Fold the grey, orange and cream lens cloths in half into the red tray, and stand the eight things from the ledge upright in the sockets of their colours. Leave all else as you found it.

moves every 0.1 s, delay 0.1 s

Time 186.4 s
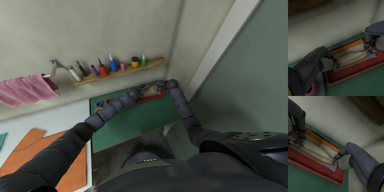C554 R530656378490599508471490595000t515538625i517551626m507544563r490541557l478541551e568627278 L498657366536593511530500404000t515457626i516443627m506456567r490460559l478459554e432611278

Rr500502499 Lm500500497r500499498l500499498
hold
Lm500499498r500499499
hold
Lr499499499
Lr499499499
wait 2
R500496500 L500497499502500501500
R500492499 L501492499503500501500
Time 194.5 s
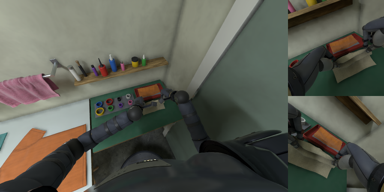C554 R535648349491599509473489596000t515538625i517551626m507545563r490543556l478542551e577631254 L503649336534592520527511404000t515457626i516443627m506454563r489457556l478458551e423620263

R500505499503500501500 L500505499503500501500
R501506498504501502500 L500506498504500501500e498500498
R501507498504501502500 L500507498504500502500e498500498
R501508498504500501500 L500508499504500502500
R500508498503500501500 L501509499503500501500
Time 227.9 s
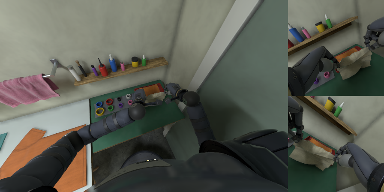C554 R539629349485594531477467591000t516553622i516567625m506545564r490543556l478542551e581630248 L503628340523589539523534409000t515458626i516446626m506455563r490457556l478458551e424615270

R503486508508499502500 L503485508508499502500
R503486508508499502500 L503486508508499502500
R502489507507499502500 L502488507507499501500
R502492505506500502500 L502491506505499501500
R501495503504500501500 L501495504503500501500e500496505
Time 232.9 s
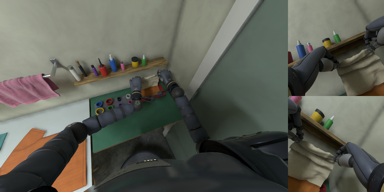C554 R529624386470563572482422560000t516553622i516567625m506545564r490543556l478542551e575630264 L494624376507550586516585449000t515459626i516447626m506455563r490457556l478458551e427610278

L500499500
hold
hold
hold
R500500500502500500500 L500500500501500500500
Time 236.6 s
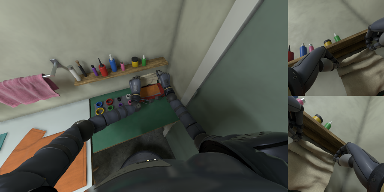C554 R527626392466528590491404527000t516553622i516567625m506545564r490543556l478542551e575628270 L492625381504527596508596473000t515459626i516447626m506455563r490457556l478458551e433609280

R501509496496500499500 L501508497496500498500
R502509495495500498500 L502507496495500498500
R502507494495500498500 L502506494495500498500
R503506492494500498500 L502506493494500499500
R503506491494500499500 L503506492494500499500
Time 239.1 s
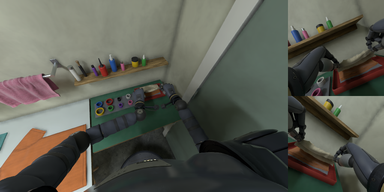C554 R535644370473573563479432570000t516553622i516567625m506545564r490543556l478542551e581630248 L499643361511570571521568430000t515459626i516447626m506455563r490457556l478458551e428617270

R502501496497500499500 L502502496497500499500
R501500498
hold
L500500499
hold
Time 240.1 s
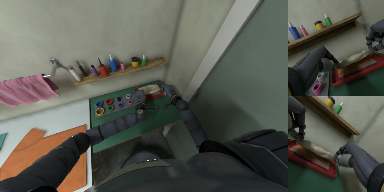C554 R536646366475578557477438575000t516553622i516567625m506545564r490543556l478542551e581630246 L500645358513574566523562425000t515459626i516447626m506455563r490457556l478458551e428618269

R502505494494500498500 L502506495494500498500
R502505496493500498500 L501506497493500498500
R501504499493500498500 L500505499493500498500
R500505501494500497500 L499504502493500498500
R498505504494500497500 L499505505493500498500
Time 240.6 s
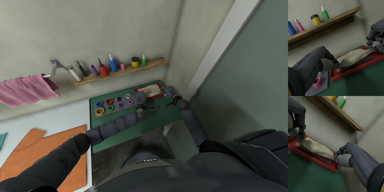C554 R537649364478585548475448582000t516553622i516567625m506545564r490543556l478542551e581630246 L501648356516581557525552419000t515459626i516447626m506455563r490457556l478458551e429618268

R497505507493500498500 L497505508493500498500
R496504510493500498500 L496504509494500498500
R496503510493500498500 L496503509494500498500e498493508
R496501509493500498500 L497502509493500498500
R497499508494500498500 L497500509493500498500
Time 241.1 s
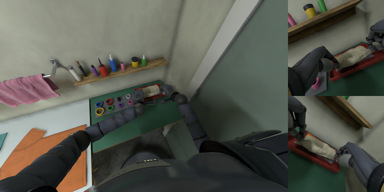C554 R536651368482591537473459587000t516553622i516567625m506545564r490543556l478542551e578630254 L500650359519586547527541413000t515459626i516447626m506455563r490457556l478458551e429616271

R498499508494500498500 L497500508493500498500
R498499508493500498500 L497499508494500498500
R497499508493500498500 L497499508494500498500
R497499508493500498500 L497500508493500498500
R497500507494500498500 L497500507493500498500
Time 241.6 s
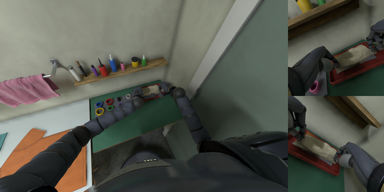C554 R534651372485595526472471592000t516553622i516567625m506545564r490543556l478542551e576630263 L498651363522591536528529409000t515459626i516447626m506455563r490457556l478458551e429613275

R497499507494500498500 L497499507493500498500
R497499507493500498500 L497499507493500498500
R497499507493500498500 L497500507494500498500
R497501507494500498500 L497501507494500498500
R497500506494500498500 L498501506493500498500
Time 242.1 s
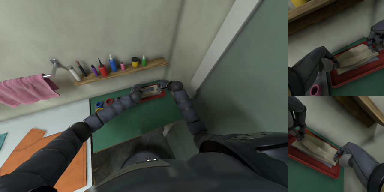C554 R533651375488598514471483594000t516553622i516567625m506545564r490543556l478542551e574628273 L497651367525594525529517406000t515459626i516447626m506455563r490457556l478458551e430610278

R498500506493500498500 L498501507493500498500
R498500506493500498500 L498501507494500498500
R498501506494500498500 L498501506494500498500
R498501505495500498500 L498501505494500498500e501492508
R499500504495500498500 L498501504495500499500
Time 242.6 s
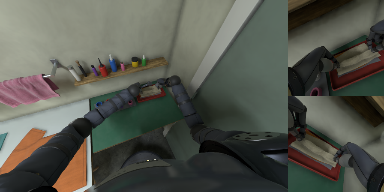C554 R532652378492600502471496596000t516553622i516566625m506545564r490543556l478542551e572625281 L496652370529595513529504404000t515459626i516447626m506455563r490457556l478458551e431607282

R499500503 L498501502497500499500
R499500502498500499500 L499500501
R500500500499500500500
hold
hold
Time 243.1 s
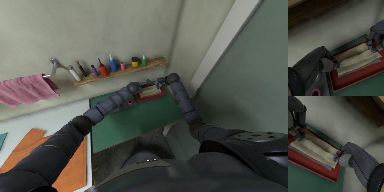C554 R532652379493600498471500596000t516553622i516566625m506545564r490543556l478542551e570624285 L496652371530595510529500404000t515459626i516447626m506455563r490457556l478458551e431605284

R500500501 L500500501499500500500
R499501502 L499501502
R498501503 L498501504498500499500
R498501504499500499500 L498501505497500499500
L499500504
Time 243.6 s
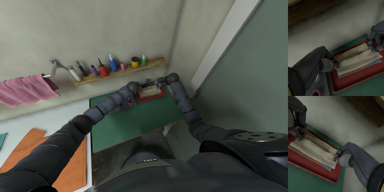C554 R531652380493600498471500596000t516553622i516566625m506545564r490543556l478542551e570623285 L495652372531595507529498404000t515459626i516447626m506455563r490457556l478458551e432604284

R499500502 L499501503499500500500
hold
hold
R500500500
hold
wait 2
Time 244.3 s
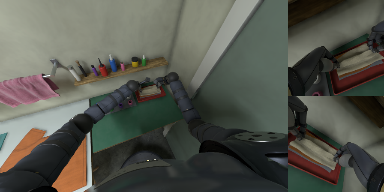C554 R531652380494600497471501596000t516553622i516566625m506545564r490543556l478542551e569623287 L495652373531595506529497404000t515459626i516447626m506455563r490457556l478458551e433603285

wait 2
Li502514495
Rt500504497i501487496m500499501r500499502l500499501 Lt501493497i501507497m500500502r500501502l500501501
Rt500486501i500496499m500498504r500498506l501498505 Lt501507499i500494500m500501507r500501503l501502505
Rt499475502i499503500m500499508r500497507l501497506 Lt501514499i499483500m500501507r500502508l501502508
Rt500474502i499506501m500500506r500499507l501499507 Lt501517499i499482500r500502507
Rt499481501m500500503l500500504 Lt500513499i499488499m500500502
Rt500492500m500500502r500500502l500500503 Lt499506499i499497499m500500502r500501503l500500502
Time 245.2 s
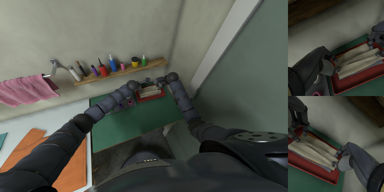C554 R531652380494600497471501596009t515532624i516568625m506543570r490540563l479539557e569623287 L495652373531595506529497404011t516470625i516433626m507456570r490459563l479461558e433603285

Rm500500502r500500502l500500501 Lm500500502r500500502
Rm500500502 Li500501500m500500502
Ri500499500m500500502 Lm500500502
Lm500500502
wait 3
L500499500
R500498499501500501500 L501497499501500500500
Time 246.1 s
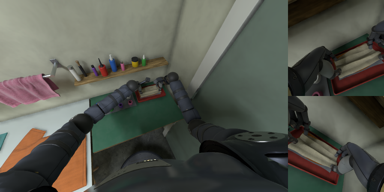C554 R531652380494600497471501596018t515523624i515570625m506543574r490540566l479539560e569623287 L495652373531595506529497404018t515477624i515430625m507457574r490460566l478461560e433603285

R500496499503500502500 L501495498504500501500
R501494498506500502500 L501493496506501502500
R501492497507500502500 L501491494508500502500
R501492496508500502500 L502490492509500502500
R502492495508500503500 L503491491509500502500
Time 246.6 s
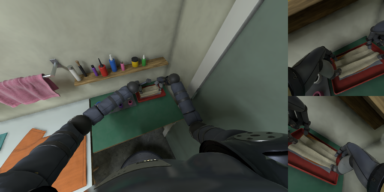C554 R531650380491600504471494595018t515523624i515570625m506543574r490540566l479539560e571624283 L495649372529595514529505404018t515477624i515430625m507457574r490460566l478461560e431605284

R502493494509500503500 L503491491509500503500
R502494493509500503500 L503493490509500503500
R502495492509500503500 L503494489510500503500
R502495491509500503500 L504494489510500503500e495506493
R502496490509500503500 L504496488509500503500
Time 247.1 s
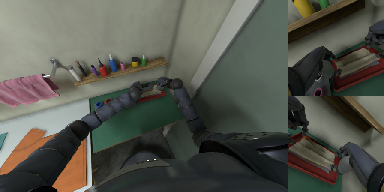C554 R532646377486597520472477593018t515523624i515570625m506543574r490540566l479539560e574627274 L496645367524592530528523407018t515477624i515430625m507457574r490460566l478461560e428609279

R503497490508500503500 L503496489508500503500
R503498491507500502500 L503498490507500502500
R502499493505500501500 L503498492505500501500
hold
R500500499
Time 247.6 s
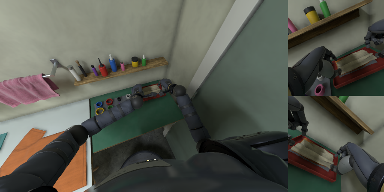C554 R533644373483593533473463589018t515523624i515570625m506543574r490540566l479539560e576630264 L498643363520588542527537411018t515477624i515430625m507457574r490460566l478461560e426612276

hold
hold
R500501500t500503500i500496500 L500501501t500497500i500504500
R499502501t500504500 L500502502
R499503502t500504500i500495500 L500504504499501499500t500497501i500505500
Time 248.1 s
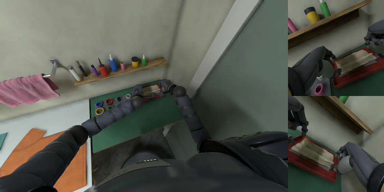C554 R533645373482593533473463589016t515525624i515568625m506543574r490540566l479539560e576630264 L498643363520588543527537411016t515475624i515432625m507457574r490460566l478461560e427612275

R499504503499500500500t500504500 L500506506498501498500t500497501
R498504503t500504499i500495499r500500499 L499506507498500498500t500499500i499500500
R498504503499500500500t500501500i500499500r499500500 L500506507498500498500t501495499i501506499r500500499l501500499
R498504504499500499500t500504499i501495499r500500499 L499506507497501498500t500499500i500501500r500501500l501500500
R498504504t499499501i499501501r500500501 L498506508497501498500t501495499i501505499r500500499l500500499
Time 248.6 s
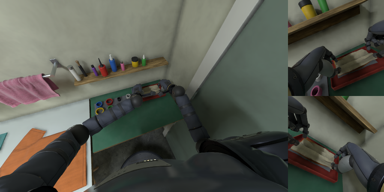C554 R532647375483593532473464589008t516530624i516563625m506543574r490540566l479539559e576630265 L498646366524589539527533410009t515471624i516437625m507457574r490460566l479461559e428612276

R498504504499500500500t500503499i500496499r500500499 L498506508498500497500t500501500i500498500r500500501l500501500
R499504504499500500500t499498501i499502501r500500501 L498506507498500498500t500501500
R499503504499500500500i500502500 L498506507497500498500i499497501l500500501
R498502505499500499500t500498501 L498505508496500499500
R498502505498500499500 L498506508496500499500
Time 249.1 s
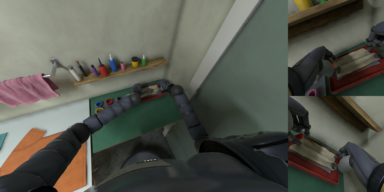C554 R531649377483594530473466590009t515529624i515563625m506543574r490540567l479539559e574629268 L497650370527590534528527408010t515471624i515436625m507456574r490460567l479461560e428611278

R498503506 L498506508496500499500r500500499
R498503506499500500500r500500499 L497506507496500499500e501493506
R498503506499500500500 L497505506496500499500
R497503506498500499500 L498505505497500499500
R497504507498500499500 L499505504497500499500
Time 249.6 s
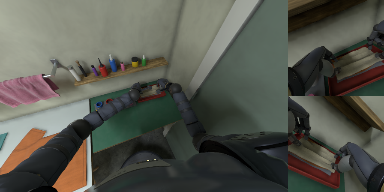C554 R531651380484595528472469591009t515529625i516564625m506543574r490540566l479539559e573629271 L496653373529592528528519406010t515471624i515435626m507456574r490460566l478461560e430608281

R497505507498500499500 L498504504498500499500
R498506507498500500500 L498504504498500499500
R497506507498500500500 L499504504
R498506506 L499504503498500500500
R498504504499500499500 L499504502
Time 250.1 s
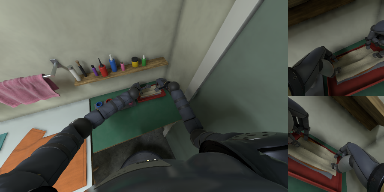C554 R529654384485596524472473592009t515529625i516564625m506543574r490540566l479539559e571628276 L496656375530592524528516405010t515471624i515435626m507456574r490460566l478461560e431607282

R499503503 L499502501499500500500
R499502501 L500501500
hold
R500500500
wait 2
R500498500
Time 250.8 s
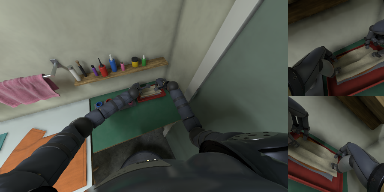C554 R529655385486596523472474592009t515529625i516564625m506543574r490540566l479539559e570627277 L495657376530593523528514405010t515471624i515435626m507456574r490460566l478461560e432607282

R500497500501500501500
R501495500502500501500
R501494500503500501500
R500494500504500501500
R500495500504500501500
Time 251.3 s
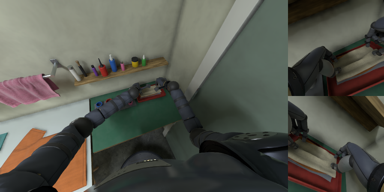C554 R529653385484595526472470591009t515529625i516564625m506543574r490540566l479539559e570627277 L495657376530593523528514405010t515471624i515435626m507456574r490460566l478461560e432607282

R499496502504501501500
R499496503504501501500
R498497504503500501500
R499499504503500501500
R498502505504500501500
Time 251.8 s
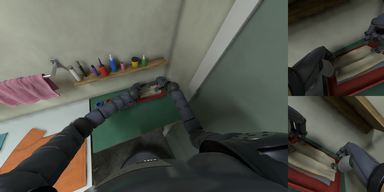C554 R528651387483593533473464589009t515529625i516564625m506543574r490540566l479539559e570628275 L495657376530593523528514405010t515471624i515435626m507456574r490460566l478461560e432607282

R498505505503500501500
R498505505502500501500
R498505505
R498504504
R499502503
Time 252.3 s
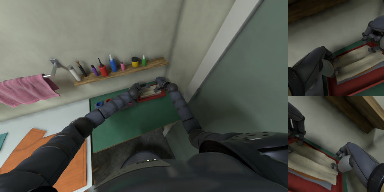C554 R527653389482591536474460588009t515529625i516564625m506543574r490540566l479539559e569628276 L495657376530593523528514405010t515471624i515435626m507456574r490460566l478461560e432607282

R499501501
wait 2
R500500500
Rt500505500i500496500
R500498499499500500500
R500496498497500499500t500502500i500499500
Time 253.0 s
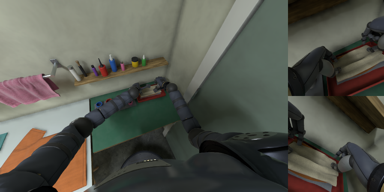C554 R527654390482591536474460588006t515532625i516562625m506543574r490540566l479539559e569628276 L495657376530593523528514405010t515471624i515435626m507456574r490460566l478461560e432607282

R500493497495499498500t500507498i501494498m500500499r500500499l500500499
R500492496494499498500t500501500i500499500m500500501r500500501l501500500
R500494496493500498500t500505499i500496499m500501500r500500499e496499506
R500496495492500497500t501508498i501493498m500500497r500500498l500501498
R500498495492500497500t500498501i500501501m500501500r500501500l500500501
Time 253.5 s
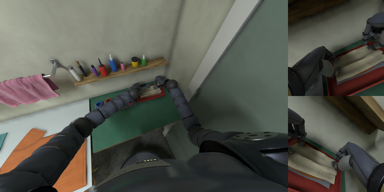C554 R527651388484595526472470591000t515537624i516557624m506544574r490540566l479539559e568627279 L495656376530593523528514405010t515471624i515435626m507456574r490460566l478461560e432607282

R500500495492500497500t499495501m500500501r500500501l500500501
R501501495492500498500t499494501
R501500495492500498500
R501500495492500498500
R501501495493500497500
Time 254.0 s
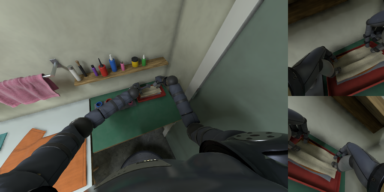C554 R527651384489599512471485595002t515534624i516559626m506544574r490540566l479539560e568625283 L495656376530593523528514405010t515471624i515435626m507456574r490460566l478461560e432607282

R502505495492500497500
R502507496492500498500
R501510497494500498500
R500513498495500498500
R500512499
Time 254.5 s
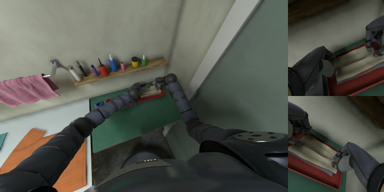C554 R528654382493600499471498596002t515534624i516559626m506544574r490540566l479539560e567624286 L495656376530593523528514405010t515471624i515435626m507456574r490460566l478461560e432607282

R500509500
hold
hold
R500500500
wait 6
R500501500
hold
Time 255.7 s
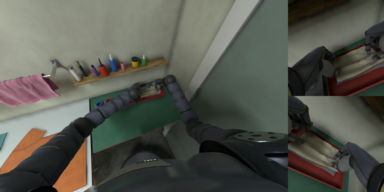C554 R529658382493600498471500596002t515534624i516559626m506544574r490540566l479539560e566624286 L495656376530593523528514405010t515471624i515435626m507456574r490460566l478461560e432607282

R500502500t501501501
hold
hold
R499502500
hold
Rt500500499
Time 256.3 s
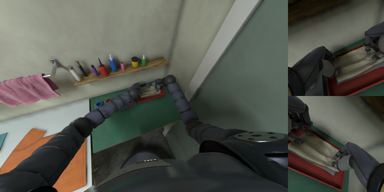C554 R528658382494600498471500596002t515535625i516559626m506544574r490540566l479539560e566624286 L495656376530593523528514405010t515471624i515435626m507456574r490460566l478461560e432607283

hold
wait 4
R500500500t501495500i499506499
R500498499t500492500i498509499
R501496499501500501500t500491500i498509499
R501494499i499503500
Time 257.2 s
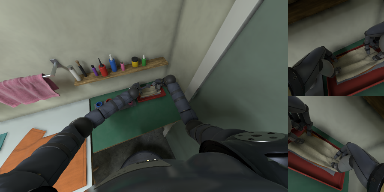C554 R528658382494600498471500596008t515531624i515563625m506544574r490540566l479539560e566624286 L495656376530593523528514405010t515471624i515435626m507456574r490460566l478461560e432607282

R501494498502500501500t500498500i500500501
R501495497t501506499i501499500
R502497497503500501500t501512498i502494498m500500498r500500498l500500498
R503498497503500501500t501516497i502489497m500500497r500500497
R502500497502500500500m500500497r500500497l501500497
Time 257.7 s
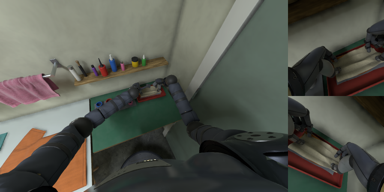C554 R529655381492600501471496596009t516531623i516565625m506544574r490540566l479539559e568625284 L495656376530593523528514405010t515471624i515435626m507456574r490460566l478461560e432607282

R501503499501500500500t499491502i498504502m500500502r500500502l500500501
R499505500t499487503m500500502r500500502
R500507500m500500502
R500506500m500500501r500500501l500500501
R500505499i500501500
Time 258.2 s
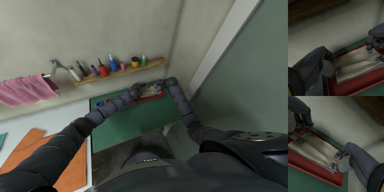C554 R529657380491600504471494595010t515529624i515565625m507544573r490540565l479539559e568625282 L495656376530593523528514405010t515471624i515435626m507456574r490460566l478461560e432607282

R500504499
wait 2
Rt500497500
hold
Rt499496501
R500503500
Rt499496501
Rt499496501
Rt499496501
Rt499495501
hold
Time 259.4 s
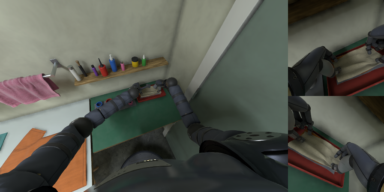C554 R529658381491600504471494595012t515528624i515566625m507544574r490540566l479539559e568625282 L495656376530593523528514405010t515471624i515435626m507456574r490460566l478461560e432607283

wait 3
R500504499t500495501
hold
Rt500494501
hold
hold
R500504499498500499500t499494501
R500504500496500499500
R500504501493500498500
R500504501491500497500
R500503501490500497500
R500503500490500497500
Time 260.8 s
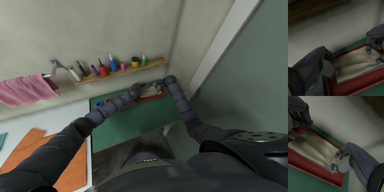C554 R529658381494600495471503596013t515527625i515565625m507544574r490540566l479539559e567623287 L495656376530593523528514405010t515471624i515435626m507456574r490460566l478461560e432607283

R500503500492500497500
R500503500494500498500t500498500i500502500
Rt501503500i500502501
R500503499t501504499
Ri499503501
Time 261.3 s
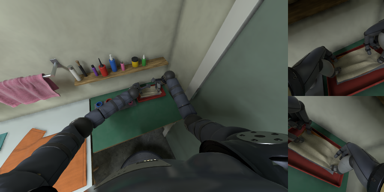C554 R529658381497599484472515595016t515523625i515565625m507544574r490540566l479539559e565620292 L495656376530593523528514405010t515471624i515435626m507456574r490460566l478461560e432607283

Rt500502499
Rt500501500
hold
Rt500496500i499508500
R500503497i500509500
R501503495500499500500i500510500
R501503495502499500500i499509501
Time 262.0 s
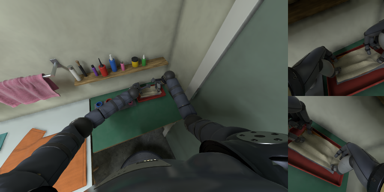C554 R529658380497599484471515595017t515524624i515568625m507544574r490540566l479539559e565621292 L495656376530593523528514405010t515471624i515435626m507456574r490460566l478461560e432607283

R501503496503499501500
R500504497504500501500i499506501
R500504498504500501500t500504500i501500500
R500504498504500501500t500508499i501494499m500500497r500500498l500500498
R501505498504500502500t500509499i501493499r500500497l501500497
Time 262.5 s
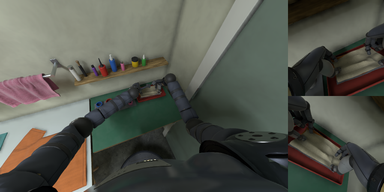C554 R530658379496600491470507595018t515525624i515572625m507544574r490540566l479539559e567623288 L495656376530593523528514405010t515471624i515435626m507456574r490460566l478461560e432607283

R501504498504500502500m500500497
R501504498504500501500t500502500i500497500m500500497r500500497l501501497
R500504498504500501500i500499500m500500497r500500497
Rt500499500m500500497r500501498
Rm500500499
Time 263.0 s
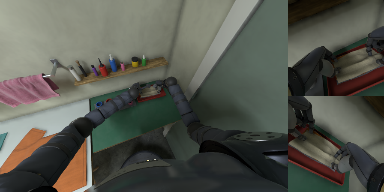C554 R530659379493600499470499596010t515531624i516567624m507544569r490540561l479540555e568625283 L495656376530593523528514405010t515471624i515435626m507456574r490460566l478461560e432607283

R500504500500500500500i500500501m500500501r499501501l500500501
Rt500498501i500501501m500500502
Rm500500503r500500502l500499502
Rr500500502l500499502
R500504499m500500502
Rr500500501
R500504500t500497500m500500502r500500501l500500501
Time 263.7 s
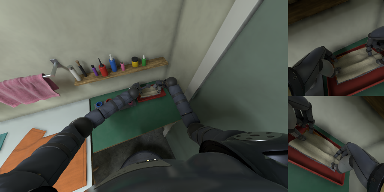C554 R530659379493600500471498596010t515530624i516568625m507544572r490540564l479539558e568625283 L495656376530593523528514405010t515471624i515435626m507456574r490460566l478461560e432607283

Rt500494500i500503500r500500502l500500502
R499504501t500492500i500504500m499500502
R499504502i499504500
R499504502t499493501i499504501
Rm500500501
R500503501t499495501i499504501
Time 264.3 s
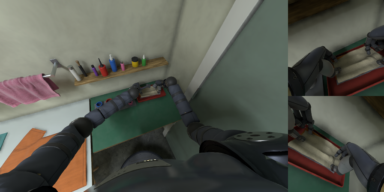C554 R529659380493600500471498596018t515523624i515570625m506543574r490541566l478539559e568625284 L495656376530593523528514405010t515471624i515435626m507456574r490460566l478461560e432607283

Rt500495501
R500503500i499504500
Ri499505500
hold
hold
hold
